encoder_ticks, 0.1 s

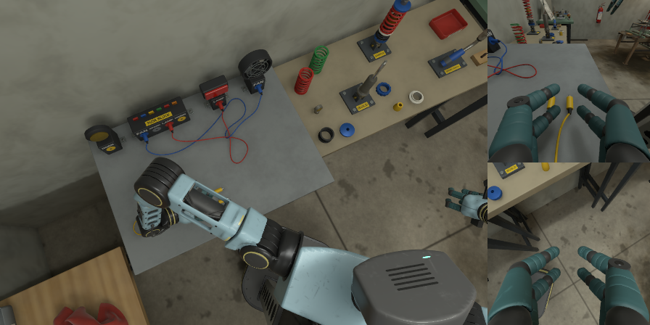R joints -36 91 28 130 72 -59 120, 445 -306 142, 44 12 -89, 26 -96 0, 25, tips 19 -21 131, 19 21 131, -19 21 131, -19 -21 131. L joints -33 109 -79 101 -128 -88 -99, 145 429 61, 65 -65 -39, -71 -71 0, 24, tips 19 20 131, 19 -20 131, -19 -20 131, -19 20 131. Torso joints 688. Base. Camera 52 274 1127, 24 10 -97, 37 -93 0
1641,3084,2365,3529,2871,1373,3414,25,19,-21,131,19,21,131,-19,21,131,-19,-21,131,1675,3284,1152,3194,593,1046,917,24,19,20,131,19,-20,131,-19,-20,131,-19,20,131,688,0,0,2048

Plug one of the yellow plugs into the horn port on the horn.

1641,3084,2365,3529,2871,1372,3414,26,19,-20,131,19,21,131,-19,22,131,-19,-21,131,1676,3282,1155,3193,593,1051,918,25,19,20,131,19,-21,131,-19,-20,131,-19,21,132,688,0,0,2048
